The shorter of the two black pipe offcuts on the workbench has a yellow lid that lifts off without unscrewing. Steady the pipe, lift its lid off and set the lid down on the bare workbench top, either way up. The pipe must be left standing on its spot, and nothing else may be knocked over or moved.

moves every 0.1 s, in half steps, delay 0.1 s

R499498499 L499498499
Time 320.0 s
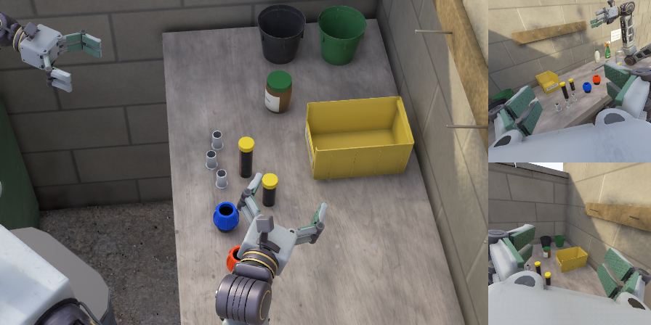C554 R525806448536507593591521463112e501897361 L417841561590507456456494410112e289881538

Re498496487
Re495488470
R498498496e493484461
Re493482458
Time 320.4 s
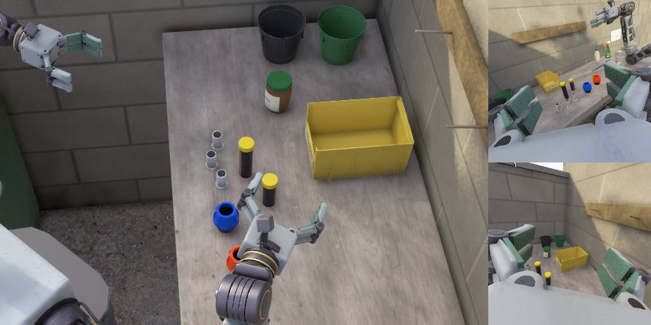C554 R525806448536507593591521463112e500895356 L417841561590507456456494410112e289881538

Re492480459
Re490480461
Re490480464
Re490480464
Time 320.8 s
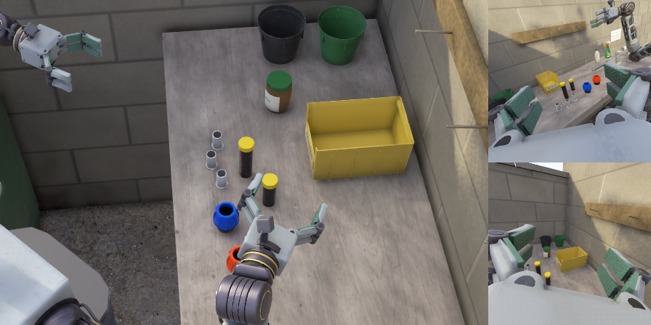C554 R525806448536507593591521463112e498891348 L417841561590507456456494410112e289881538

Re492480465
Re490480466 L497496497
Re491480469
Re489478471
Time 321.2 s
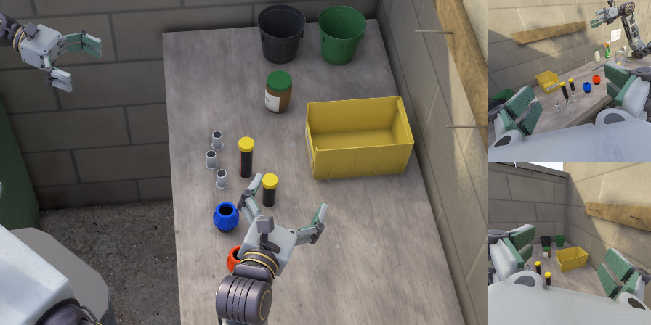C554 R525806448536507593591521463112e496887341 L417841561590507456456494410112e289881538

Re491480472
Re491480475
hold
R500498497
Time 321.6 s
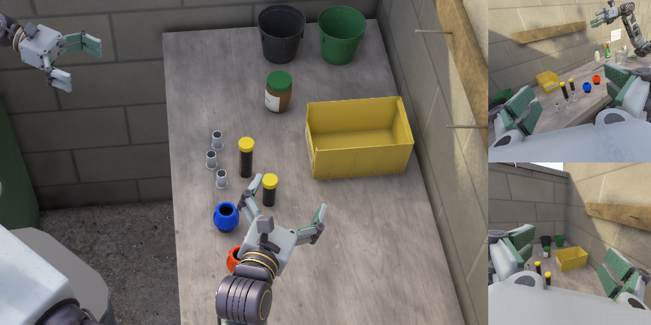C554 R525806448536507593591521463112e494883336 L417841561590507456456494410112e289881538

hold
hold
hold
R495502520500500500497 L515502490500496503497
R494508544500500500492 L535508481502492507492
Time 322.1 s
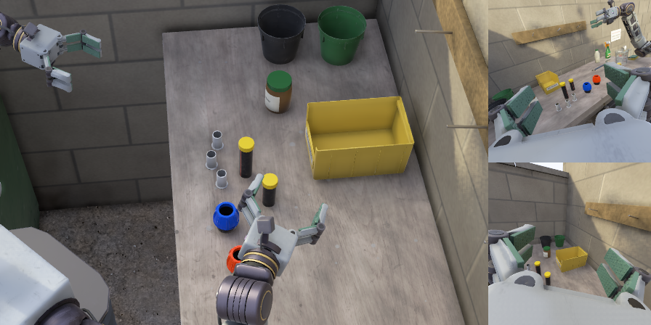C554 R525806448536507593591521463112e495883336 L417841561590507456457493410112e289881538

R494516568499498501500 L557510471502488513500
R493520581499498501494e525434491 L570512467502484516495
R493524587500498500500 L572510464503482517500e536490526
R491526585499498499494 L571508462503480517495e543494527
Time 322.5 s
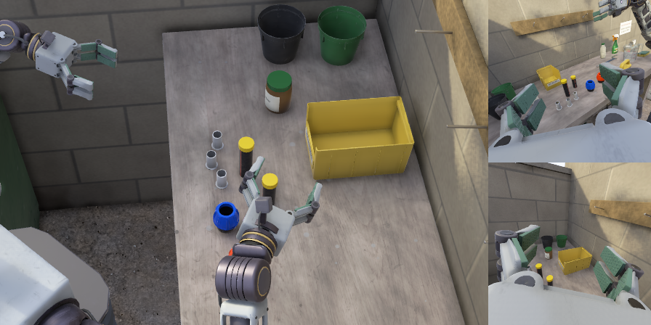C554 R524810464535508593591521464098e500870335 L431844555592516465466491406099e293877542

R491526582497496497500 L571504462503480517500e550486531
R491528580496496496500 L570504464505482518500
R493530578494496495495 L570500464506482517494
R492532575493496493500 L568502465505482515500
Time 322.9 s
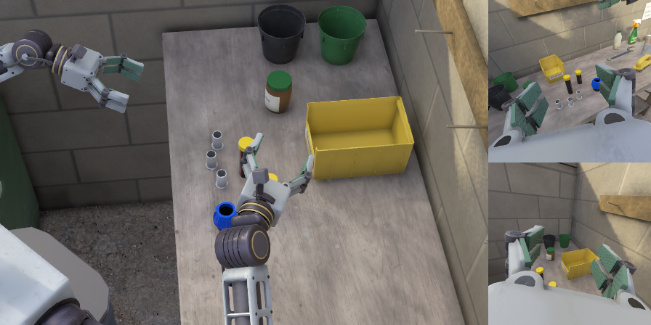C554 R523816483533510594592518465090e505850337 L447846547593529478480490403092e305874549

R494536571491494492494 L567502464503484517495
R494550571487492488500 L571504462503484517500
R497564571483490484494 L578506461505482518494
R497578555478486482500 L584512458505480518500
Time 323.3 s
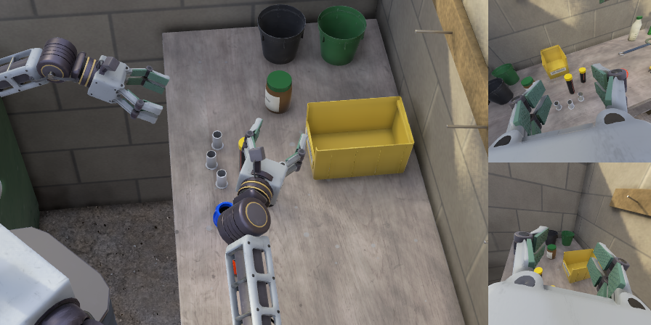C554 R522826499530516594595508469078e508827346 L462848540591541490493491401080e325871555

R501588534475482482495 L584514458505480518495
R503596511475478485500 L582518456503482517500
R503598497477474489500e489444523 L579520457503484517500
R504586490483476495500 L568522463503486514500
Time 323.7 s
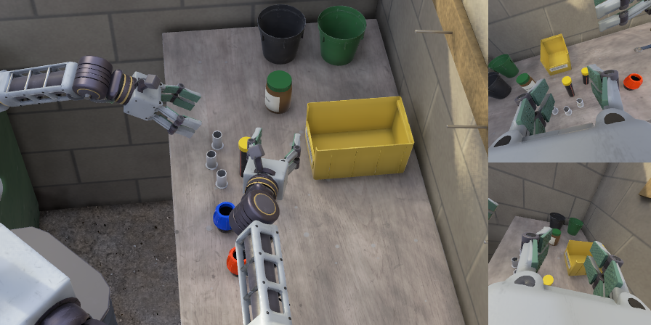C554 R523846506519529594598492483069e508817352 L481852531585553503507494400071e349867555

R505570489489480498500 L556520470503488511500
R504562490490482499500 L547520476503490508500
R505570489490478502500e481414570 L553524473503488508500
R507588487490472507500e496442584 L564532467502488510500
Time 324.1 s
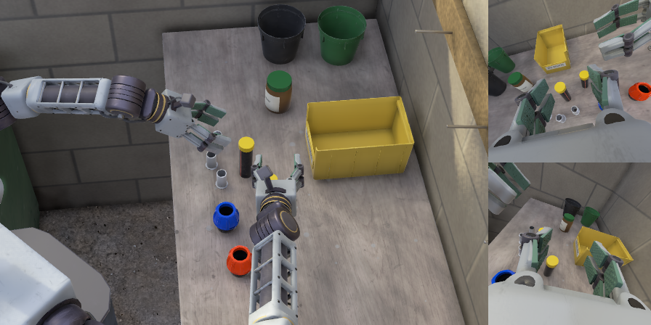C554 R525862504505537593599490499069e503801360 L494857525579560511516497401071e365865551

R507596487490470510500e513476586 L570534464500488511500
R505590491495472511500e524504583 L567536467502488510500
R501568496499476510500 L553528473502490507500
R499548499499482507500 L536520479500494506500
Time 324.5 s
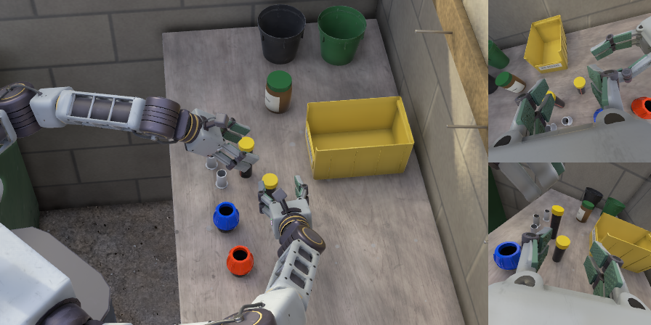C554 R527883502482541589598497521069e507800376 L509865518573566518525500403071e381863544

R496524499499490504500 L517508488
R494506500 L503502494
hold
R497496500
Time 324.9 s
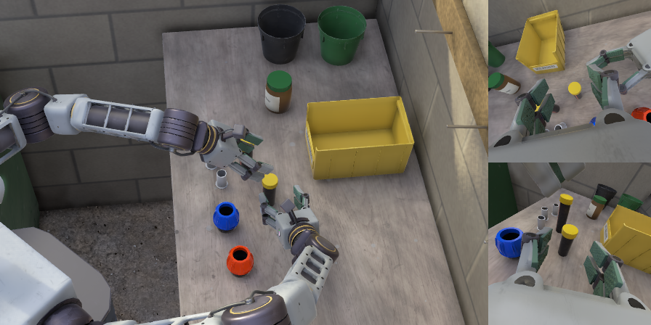C554 R527888502475541588596500527069e508801379 L513867516571567519526500404071e384862542

hold
hold
hold
R496492499 L494494500
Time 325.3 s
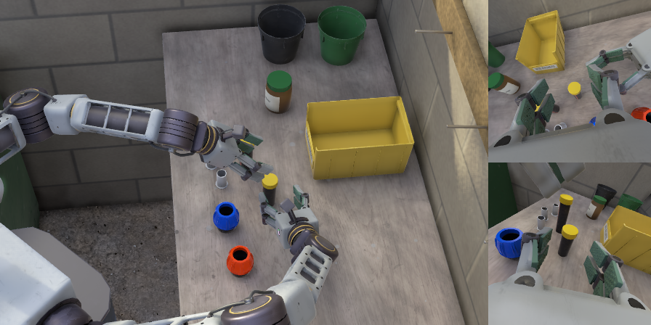C554 R527888502475541588596500527069e508801379 L513867516571567519526500404071e384862542

hold
hold
hold
R496500504500500500487 L499500499500498500495
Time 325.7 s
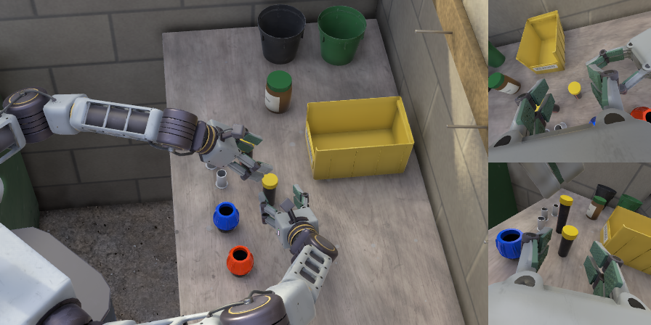C554 R527888502475541588596500527069e508801379 L512867516571567519526500404071e384862542

R489518523 L506512503
R482540543 L514526505500500500490
R478558559 L520538508
R478562559 L521540506
